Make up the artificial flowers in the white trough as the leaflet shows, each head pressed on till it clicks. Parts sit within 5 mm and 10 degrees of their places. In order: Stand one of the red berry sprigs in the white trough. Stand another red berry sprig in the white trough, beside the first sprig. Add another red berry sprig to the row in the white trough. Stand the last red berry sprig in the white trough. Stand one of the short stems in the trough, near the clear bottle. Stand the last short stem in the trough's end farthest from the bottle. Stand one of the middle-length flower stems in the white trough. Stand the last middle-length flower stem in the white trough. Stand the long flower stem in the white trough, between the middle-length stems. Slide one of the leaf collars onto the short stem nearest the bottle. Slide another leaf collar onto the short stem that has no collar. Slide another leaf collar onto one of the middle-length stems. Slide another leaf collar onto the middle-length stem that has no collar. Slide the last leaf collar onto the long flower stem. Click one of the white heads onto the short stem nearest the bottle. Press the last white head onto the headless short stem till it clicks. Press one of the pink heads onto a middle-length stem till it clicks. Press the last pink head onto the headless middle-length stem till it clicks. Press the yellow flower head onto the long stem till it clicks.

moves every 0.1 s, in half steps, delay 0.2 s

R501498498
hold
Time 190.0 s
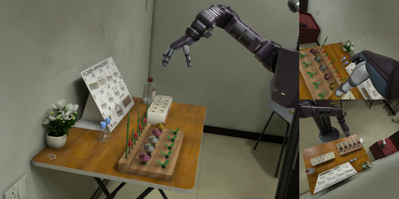C518 R534561566500600500401500485080t513490603i518589604m503590605r489590602l476588586e587515632

Ri501500500r500491501l500498501
R504500498m501500500r500464495l502480506
Ri502500500m502500500r502446473l505455497
Rr502455456l506448474
Rl504465460
hold
Rl500499486
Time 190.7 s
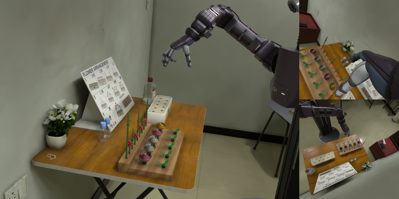C518 R534561566500600500401500485080t513490603i519589604m505590605r491537579l480545584e587515632

Rr500500498l501500498
R501494498r500501497l500500498
R501480498r500501497l501500498e500482500
R501462498e500464500
R502452497l500500499e500452500
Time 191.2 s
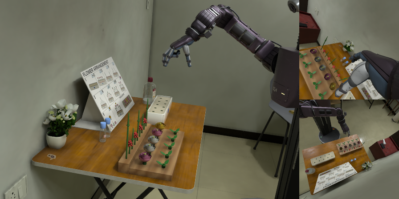C518 R534560566500600500401500485080t513489603i520589604m505590605r491533558l482532552e587515632

R504458498r500500499e499456502
R503472499e499470502
hold
hold
hold
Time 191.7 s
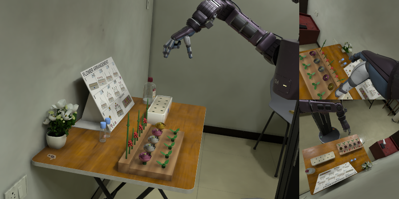C518 R534551566500600500401500485080t513489603i520589604m505590605r491534556l482532550e587506632

R502498497
hold
B501501500
B505506496
B514516488
B525527479
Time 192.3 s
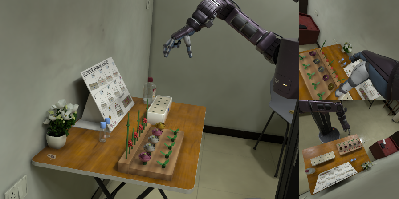C518 R534551566500600500401500485080t513489603i520589604m505590605r491534556l482532550e587506632

B534536473
B540542469
B542544467
B540542468
B535537472
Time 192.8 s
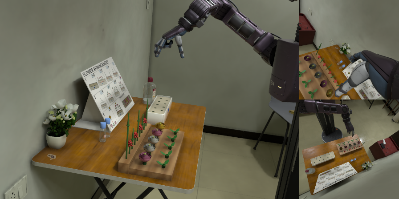C518 R523551560500600500400500492080t513489603i520589604m505590605r491534556l482532550e580505621

B528530477
B518519485
hold
hold
hold
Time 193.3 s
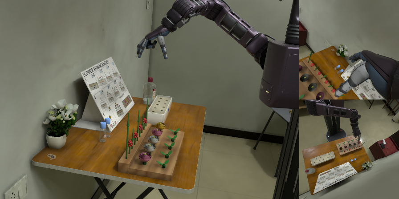C518 R508552554500600500400500502080t513489603i520589604m505590605r491534556l482532550e572506611

hold
hold
hold
hold
hold
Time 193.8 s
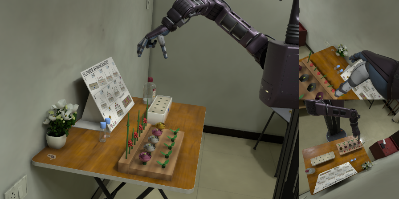C518 R508551555500600500400500502080t513489603i520589604m505590605r491534556l482532550e571506610

hold
R503500492497502498500
R508502484488504497500
R514506471475508491500e501500503
R521508457461512487500e502500504
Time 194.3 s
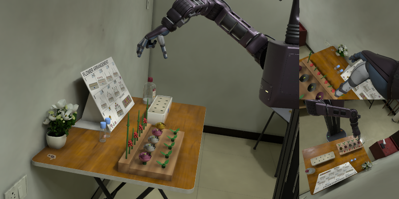C518 R509551554500600499400500502080t513489603i520589604m505590605r491534556l482532550e571506610

R527506441448520481500e503498502
R533502428436526473500e501504506
R538494420423534464500e503502507
R539482415414542453500e503504509
R536466411404552442500e503504509
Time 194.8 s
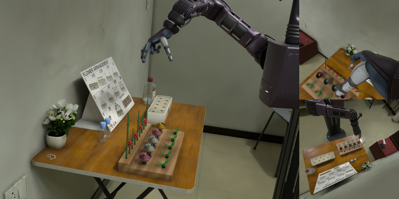C518 R514553542511593465402516512080t513489603i520589604m505590605r491534556l482532550e572506611

R530450414397562431500e502506511
R518436425393570418500e504506512
R502426442388578405500e504506512
R482422465385582394500e505506515
R463426488383586383500
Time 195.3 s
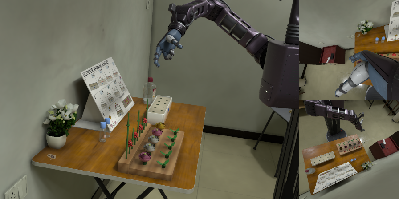C518 R521542521512532406433572516080t513489603i520589604m505590605r491534556l482532550e572506613

R445442514383586379500
R432462539382588373500
R428488563380592369500
R430516581379594371500
R442544593382594377500e504508512
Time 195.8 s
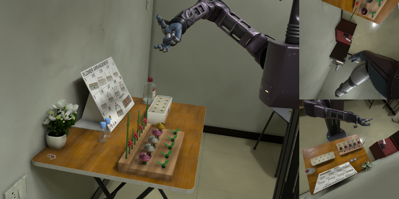C518 R509525520437466430511585449080t513489603i520589604m505590605r491534556l482532550e573508615

R458568601385598384500e505506510
R478584603390600395500e505504510
R501594601399602406500e505504510
R521600595410602415500e505502508
R539598590420604424500e505502508
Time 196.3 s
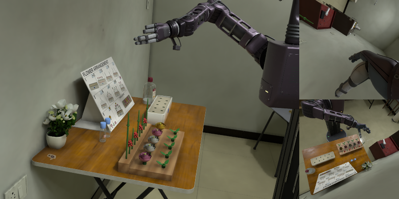C518 R495538546406531512485491402080t513489603i520589604m505590605r491534556l482532550e574509618

R553590580433602435500e504502505
R561580571445596445500e504502505
R564566559458586454500e504500505
R564554549470576461500e502500504
R558542540479566470500e502500501
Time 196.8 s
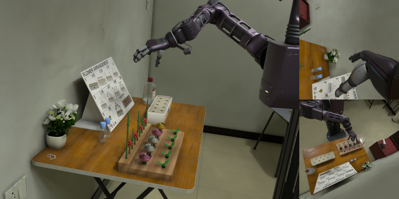C518 R505563568465589528410476464080t513489603i520589604m505590605r491534556l482532550e575510620

R550532530486554477500
R539520521492540483500
R524512511495524490500
R512506503499512494500
R504500501
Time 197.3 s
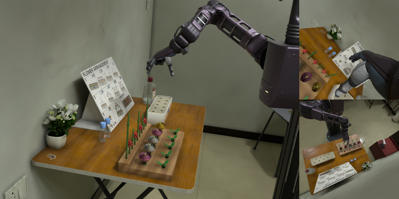C518 R519573577501598520402497517080t513489603i520589604m505590605r491534556l482532550e576511621

hold
R501498498
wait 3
R502498497
hold
R502498497
hold
hold
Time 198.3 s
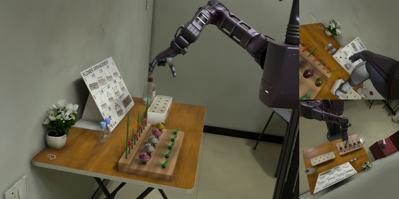C518 R521574578504598519403500522080t513489603i520589604m505590605r491534556l482532550e576511621

R502504497t500506501i500492501m500493500e499494497
R502514497t500512501i500485501m500488500e499492494
R504534501t500512501m500488500e495496492
R508554505t500512500i500489500m500488500e491512499
R514578512t500512500i500488500m500488500e486530507
R517594514t500513500i500488500m500488500e481546511
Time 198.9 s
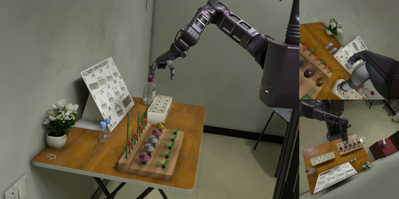C518 R521578578504598519403500522063t513501605i520575605m505578605r491534556l482532550e575510620

R517606514498500499500t500513500i500490500m500488500e475564512
R515610510t500506500i500499500m500498500e472574510
R504606501t501518497i499492499m500492498r500500498l500501498e466572497
R495602492t500501500i500498500m500498500r500499500l500501500e461568479
R486582481t501515496i499489498m500490497r500500499l501500499
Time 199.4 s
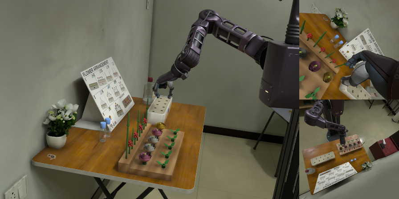C518 R525601581505598518403501522034t513516605i520563605m505564605r491534556l482532550e570521622

R484558477t499495501i501502500m500500501r500500501l501500501
R486530481
R492514490i501505501l500500501
hold
hold
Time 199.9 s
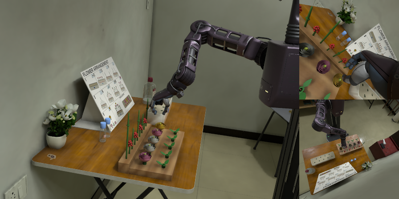C518 R521617578505598518403501522026t512521604i520559605m505560605r492534555l482533550e562533616

R501498498
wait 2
R492498502
R480500506
R458504509502500501500
R444512513e496530502
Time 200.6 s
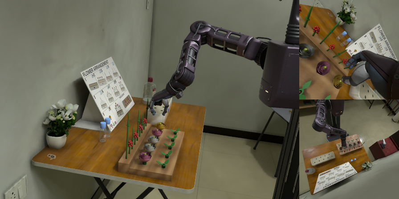C518 R520617578505598518402500522028t512519604i520560605m505560605r492534556l482533550e562534616

R439522513e497550508
R448534514e497554505
R463538509e493546496
R479538503e495542497
R493528500e499534502
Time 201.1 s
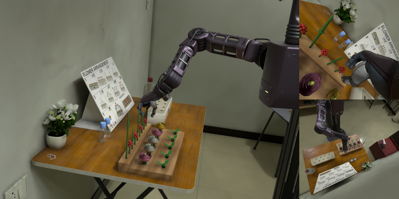C518 R508622581505598519403500522028t512519604i520560605m505560605r492534556l482533550e561541616

R500518500
R500508500
hold
hold
hold
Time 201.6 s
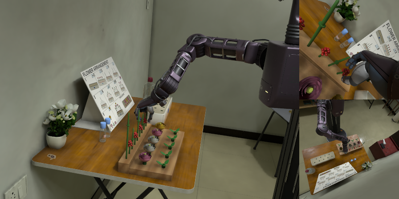C518 R506628581504598519402500522028t512519604i520560605m505560605r492534556l482533550e560548615

Rt501506500i500495500m500495500
hold
Ri500495500m500495500
Rt500504500i500495500m500495500
Rt500504500i500495500m500495500
Rt500499500i500494500m500495500
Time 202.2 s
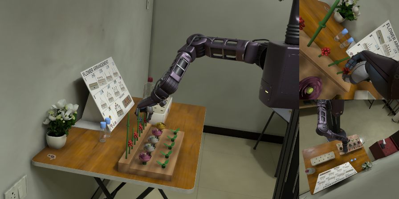C518 R506628581504598519402500522018t513524604i520555605m505555605r492534556l482533550e560548615

Ri499500500
Rt500506498i499497499m500498499
Rt501513496i499497498m500498498r500500498l500500498
Rt501513497l501500498
Rt501509498m500498499r500500497
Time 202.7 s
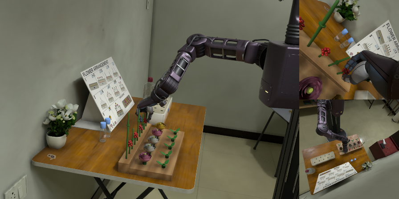C518 R506628581504598519402500522015t513524605i520552606m505551606r492534556l482533550e560548615

Rt501507499i499495499m500497499l501500498
Rr500500498
Rr500500498l500500498
hold
Rt501508498r500500498l500500498
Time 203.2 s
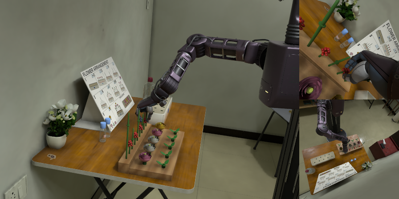C518 R506628581504598519402500522014t512526605i520553606m505552605r492534552l483533547e560548615

R501492498
R503482499
R504464498r500501498l500501499
R507450497
R517440497
R533434500
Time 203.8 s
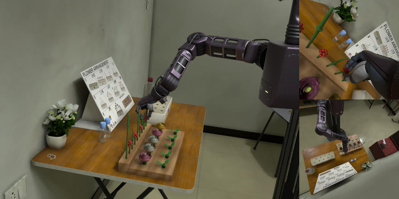C518 R506624581504598519403500522014t512526605i520553606m505552605r492534549l482534545e561546616

R554424509
R570418522t501509498r500501499l500501499
R575422542t501510497i499494498m500496498
R575428561t501511497
R565444583r500501499e595478581
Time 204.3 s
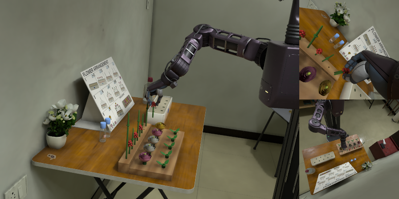C518 R516607584504598519402499522014t512526605i520553606m505552605r492535548l482535544e567537624

R554458600e608492583
R543472614e616514578
R532480619e619528570
R526488622e613536554
R520494623
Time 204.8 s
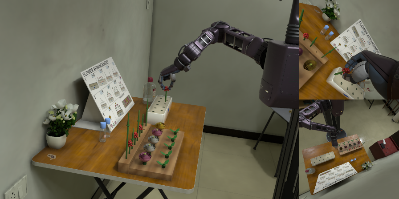C518 R530595607504598518402500522013t512526605i520553605m505552605r492536547l482535543e590534643

R517498624500500500500
R513498626
R513502626
R512508625
R511520622
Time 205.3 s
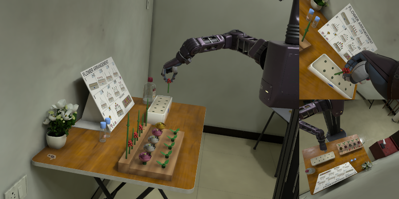C518 R534594637504598518402500522013t512526605i520553605m505552605r492536547l482535543e614544653

R512532617
R511548608
R509560596
R506564571
R502558544
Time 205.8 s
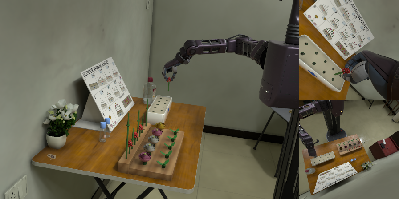C518 R536602665504598518402500522013t512526605i520553605m505552605r492536547l482535543e624549654

R501540520502498501500
R500522507
R500508500
hold
hold
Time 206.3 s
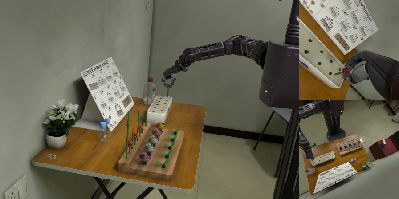C518 R537612674504598518402500521013t512526605i520553605m505552605r492536547l482535543e622550654

Rt502511497m499496499l500500499
hold
R501500496
R499504494
R498506492
R497508491
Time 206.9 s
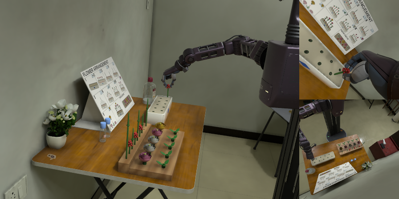C518 R537613674504598519402500521013t512526605i520553605m505551605r492536547l482535542e622550654

R497508491
R498508492
R500510493
R501510496
R499510497
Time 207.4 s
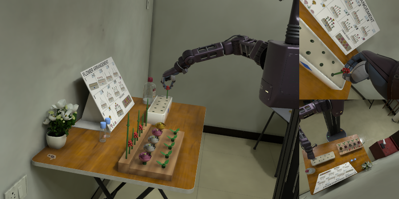C518 R536615673504598519402500521013t513526605i520553605m505551605r492536547l482535542e621549654

R501510498
R501512498
R499512497
R501498498
R501498498
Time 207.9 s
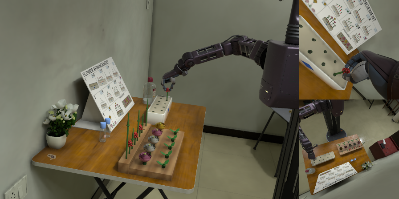C518 R536617672504598519402500521013t512526605i520553605m504551605r492536547l482535542e620549654

hold
hold
hold
hold
R501494496
R501490496
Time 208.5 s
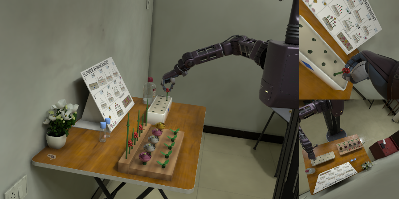C518 R536617672504598519402500521013t513526605i520553605m504551605r492536547l482535542e619549654

R499484497
R500482500
R501482498
R501482498i499493498m500498499
R501486498
